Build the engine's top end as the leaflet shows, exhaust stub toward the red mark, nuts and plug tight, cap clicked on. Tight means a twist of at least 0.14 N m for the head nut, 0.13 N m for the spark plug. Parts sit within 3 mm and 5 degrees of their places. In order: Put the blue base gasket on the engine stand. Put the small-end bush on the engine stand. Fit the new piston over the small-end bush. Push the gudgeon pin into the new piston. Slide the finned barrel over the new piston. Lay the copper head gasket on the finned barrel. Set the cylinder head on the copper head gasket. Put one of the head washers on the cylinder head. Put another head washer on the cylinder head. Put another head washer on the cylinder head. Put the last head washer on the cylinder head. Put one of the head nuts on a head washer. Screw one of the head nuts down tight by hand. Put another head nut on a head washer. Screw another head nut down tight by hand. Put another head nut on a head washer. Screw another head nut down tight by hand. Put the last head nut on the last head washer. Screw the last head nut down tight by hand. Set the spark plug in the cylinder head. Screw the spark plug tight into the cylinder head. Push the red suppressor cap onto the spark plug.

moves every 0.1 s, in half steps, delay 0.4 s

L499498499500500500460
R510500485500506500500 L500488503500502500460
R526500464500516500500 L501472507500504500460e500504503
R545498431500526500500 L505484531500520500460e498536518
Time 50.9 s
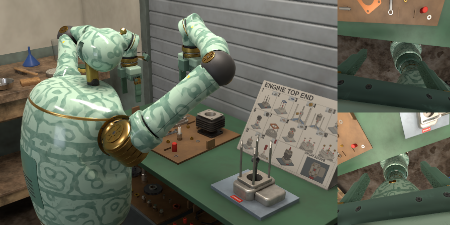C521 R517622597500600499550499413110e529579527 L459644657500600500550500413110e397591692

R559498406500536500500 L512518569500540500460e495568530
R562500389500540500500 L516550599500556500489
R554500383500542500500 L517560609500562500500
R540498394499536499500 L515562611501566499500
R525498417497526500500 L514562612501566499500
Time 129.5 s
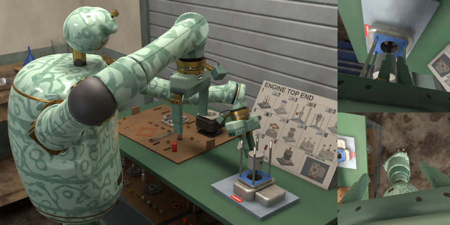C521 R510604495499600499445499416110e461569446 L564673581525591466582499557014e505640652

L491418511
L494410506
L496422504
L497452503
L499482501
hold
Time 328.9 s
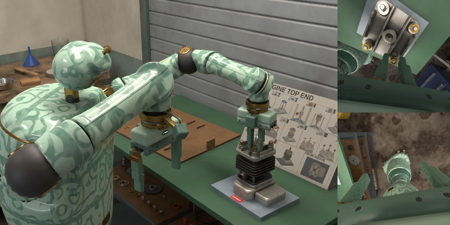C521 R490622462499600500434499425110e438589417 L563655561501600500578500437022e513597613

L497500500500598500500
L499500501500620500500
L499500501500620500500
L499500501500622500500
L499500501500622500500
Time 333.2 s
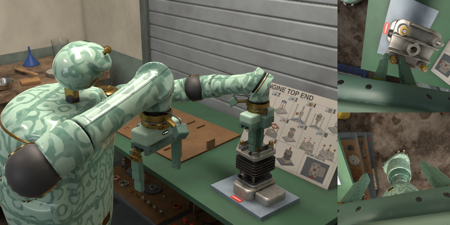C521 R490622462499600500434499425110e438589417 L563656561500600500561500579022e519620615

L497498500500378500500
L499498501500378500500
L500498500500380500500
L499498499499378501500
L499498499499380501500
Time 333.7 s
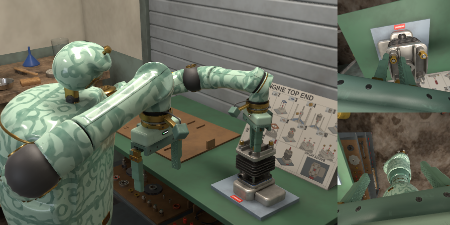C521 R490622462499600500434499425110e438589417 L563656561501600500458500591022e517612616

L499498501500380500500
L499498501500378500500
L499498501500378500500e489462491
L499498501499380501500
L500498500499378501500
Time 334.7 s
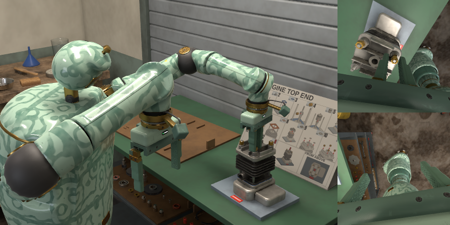C521 R490622462499600500434499425110e438589417 L563656561501600500450500413022e513596613

L499500501499380501500e499498501
L500498500500388500500e500500500
L499498501500426500500
L499500501500470500500
hold
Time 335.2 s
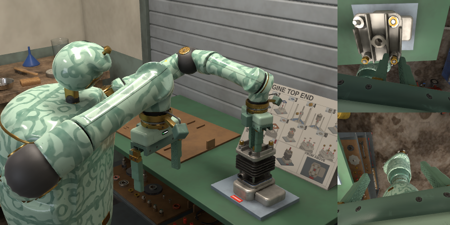C521 R490622462499600500434499425110e438589417 L563656561500600500553500415022e513597614

hold
L499498499500550500478
L499498499500598500500
L500500500500620500500
L499500501500622500500
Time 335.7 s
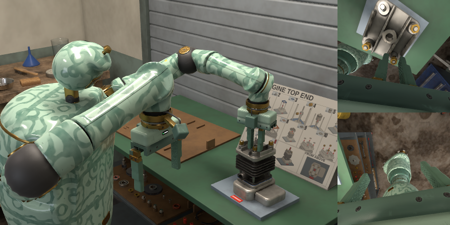C521 R490622462499600500434499425110e438589417 L563656561500600500578500437022e513597614

L499500501500622500500
L499500501499620499500
L499500501499622499500
L499500501500622500500
L500500503500622500500
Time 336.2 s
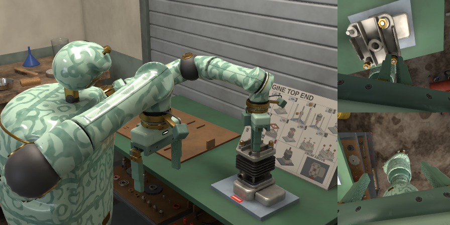C521 R490622462499600500434499425110e438589417 L563656561500600500491500400012e516605615

L500500503501622499500
L500500503500622497500
L500500503499620499500
L500500503500622500500
L500500503501622499500
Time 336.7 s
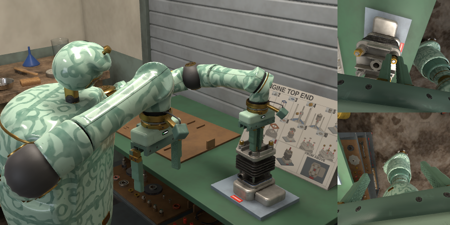C521 R490622462499600500434499425110e438589417 L563656561500600500407500462012e518613616

L500500503500622497500
L501500504500622497500
L501500504500622497500
L501500504500622497500e501512499
L503500503500620497500e501500499
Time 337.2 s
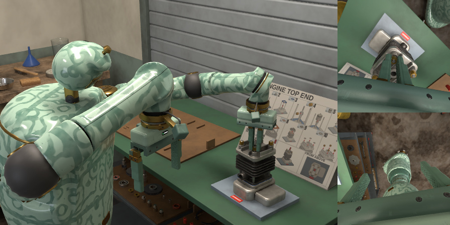C521 R490622462499600500434499425110e438589417 L563656561500600500424500565012e519621614

L503500503500620497500e501502499
L503500503500622497500e501504499
L501500501500620497500e501504499
L501500501500622497500e499498504
L501500501500612500500e500496500
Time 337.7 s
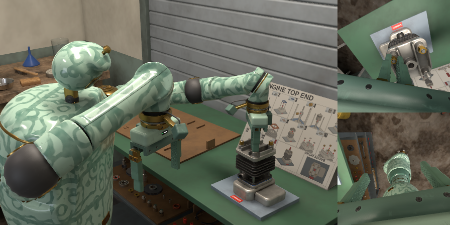C521 R490622462499600500434499425110e438589417 L563656561500600500522500598012e520625613

L501500501500574500500
L501500501500528500500
hold
hold
L500500500500500500500
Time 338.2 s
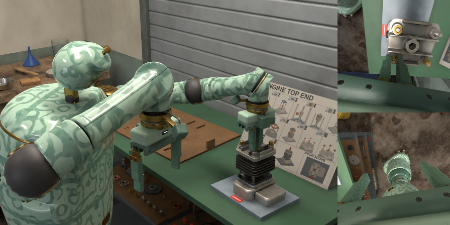C521 R490622462499600500434499425110e438589417 L563656561500600500593500538012e520625614

hold
hold
hold
L500500500500500500500
hold
hold
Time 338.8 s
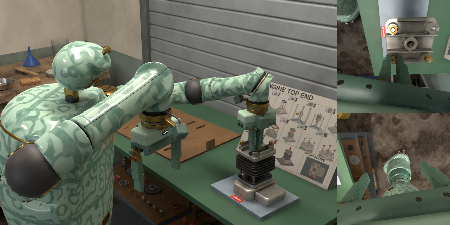C521 R490622462499600500434499425110e438589417 L563656561500600500594500535012e520625613

hold
L500500500500490500510
L500500500500448500500
L500500500500404500500
L500496500500382500500
L499496501500378500500
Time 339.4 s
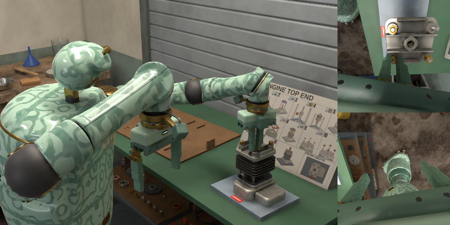C521 R490622462499600500434499425110e438589417 L563656561500600500594500535012e520625613

L499498501500378500500
L499500501500378500500
L499498499500378500500
L499498499500380500500
L499498499500378500500
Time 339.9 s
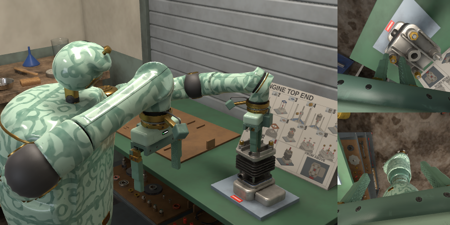C521 R490622462499600500434499425110e438589417 L563656561501600500522500598022e519617616

L499498501499380501500
L499498501499380501500
L499498501500380500500
L497498500500380500500
L499498499500380500500
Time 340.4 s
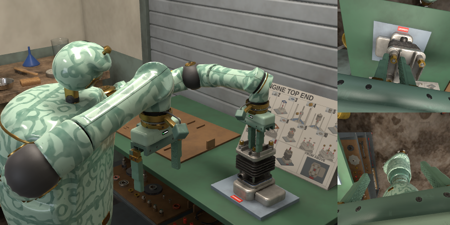C521 R490622462499600500434499425110e438589417 L563656561501600500430500572022e517609616

L500498500499378501500e490464490
L500498500499380501500
L499498501500380500500
L499498501500378500500e496486496
L499498501500378500500e499496499
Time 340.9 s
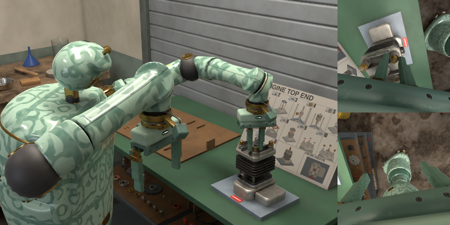C521 R490622462499600499434499425110e438589417 L563656561501600500408501461022e515601615

L499500501499378501500e501500499
L500500500499378501500e499500501
L500498500500380500500e500504503
L497500500500380500500e500500500
L497498500500386500500e501500499
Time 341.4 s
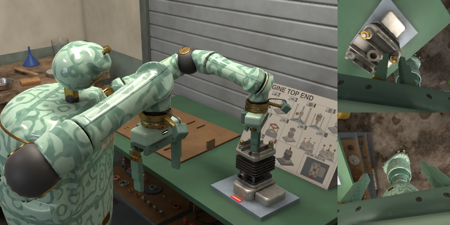C521 R490622462499600499434499425110e438589417 L563656561501600500492500400022e513597613

L500498500500428500500
L500500500500472500500
L499500501
L499498501
hold
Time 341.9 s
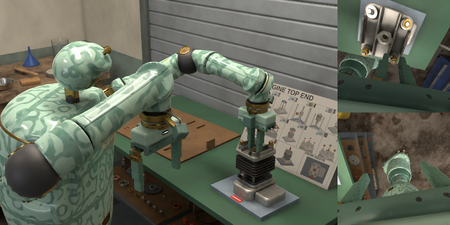C521 R490622462499600500434499425110e438589417 L563656561500600500575500433022e513597613

hold
L499500499500548500478
L499500499500596500500
L499500501500620500500
L499500501500622500500
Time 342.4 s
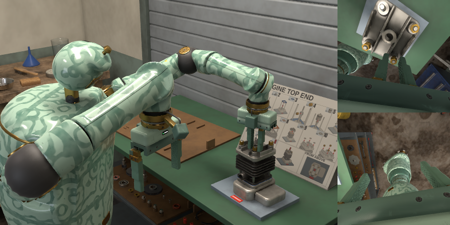C521 R490622462499600500434499425110e438589417 L563656561500600500578500437022e513597613

L499500501500624500500
L499500501500622500500
L499500501500620500500
L499500501500620500500
L497500503500620500500
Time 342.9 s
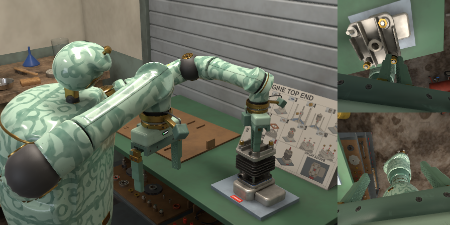C521 R490622462499600500434499425110e438589417 L563656561500600500491500400012e516605615

L499500504500622500500
L499500504500620500500
L500500503499622499500
L500500503499622499500
L500500503500620497500
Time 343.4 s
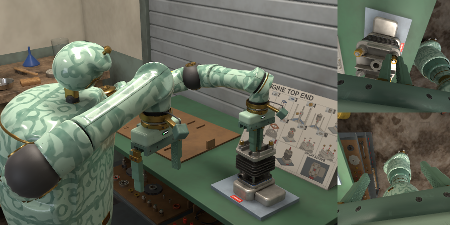C521 R490622462499600500434499425110e438589417 L563656561500600500407500462012e518613616

L501500504501620499500
L501500504501622499500
L501500504500622497500
L501500504500622497500e501514499
L503500503500620497500e500502500
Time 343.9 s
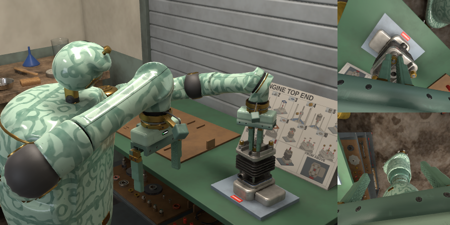C521 R490622462499600500434499425110e438589417 L563656561500600500424500564012e519621615

L503500503499620499500e499496504
L503500503499620499500e500498503
L503500503500620497500e501504499
L501500501500622497500e500504500
L501500501500614497500e500502500
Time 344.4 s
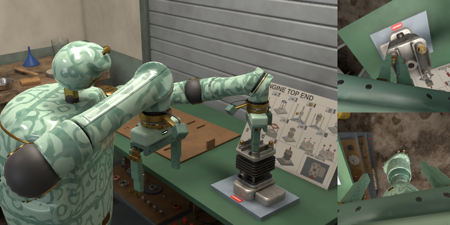C521 R490622462499600500434499425110e438589417 L563656561500600500523500597012e520624614

L501500501500574500500
L501500501500530500500
hold
hold
L500500500500500500500
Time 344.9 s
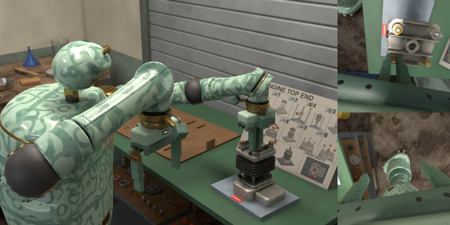C521 R490622462499600500434499425110e438589417 L563656561500600500593500538012e520625614

hold
hold
hold
L500500500500500500500
hold
hold
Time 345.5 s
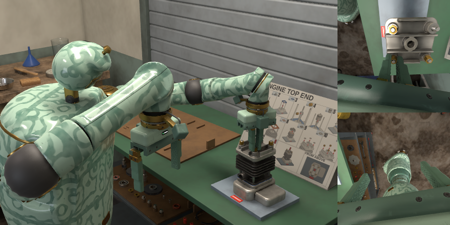C521 R490622462499600500434499425110e438589417 L563656561500600500594500535012e520625613

hold
L500500500500490500510
L500500500500448500500
L500498500500404500500
L499496501500380500500
L497498500500380500500
L499498499500380500500
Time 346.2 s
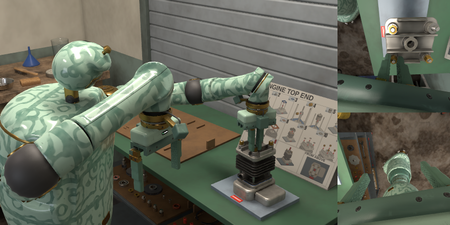C521 R490622462499600500434499425110e438589417 L563656561500600500592500539022e520624614

L500498500500380500500
L499498501500378500500
L499498501500378500500
L500498500500380500500
L499498499499380501500
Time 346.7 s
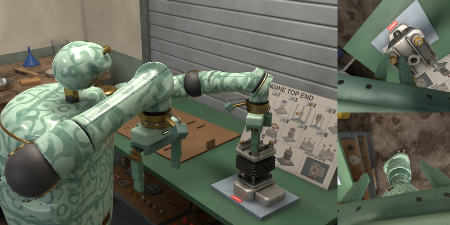C521 R490622462499600499434499425110e438589417 L563656561501600500511500599022e518615616

L497498500499378501500
L499498501500378500500
L499498501500378500500
L500498500500380500500
L500498500499380501500e492464489
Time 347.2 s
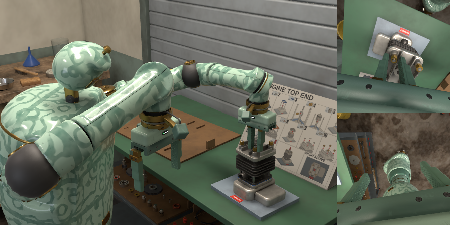C521 R490622462499600500434499425110e438589417 L563656561501600500417501556022e517608616

L499498499499378501500
L499498501500378500500
L499498501500378500500e496484493
L499498501500378500500e499496499
L499500501499378501500e503504500
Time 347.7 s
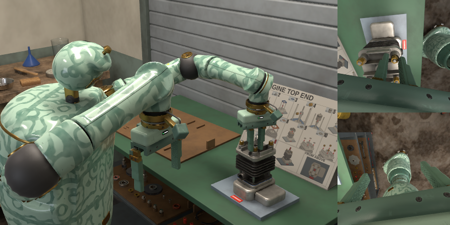C521 R490622462499600499434499425110e438589417 L563656561501600500412501452022e514599614

L499500501499378501500e503504500
L499498499500380500500e500502500
L499498499500380500500e497496500
L500498500500388500500e500500500
L499498501500428500500
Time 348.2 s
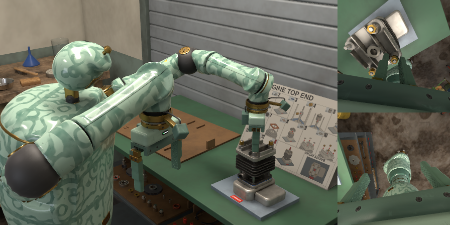C521 R490622462499600500434499425110e438589417 L563656561500600500502500400022e514597614

L499500501500472500500
hold
hold
L499498501500550500478
L499498501500598500500
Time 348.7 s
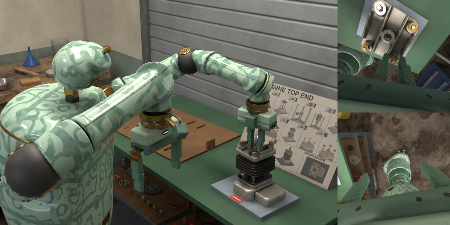C521 R490622462499600499434499425110e438589417 L563656561500600500578500437022e513597613

L499500501500622500500
L499500501499622499500
L499500501500624500500
L499500501500624500500
L499500501500620500500
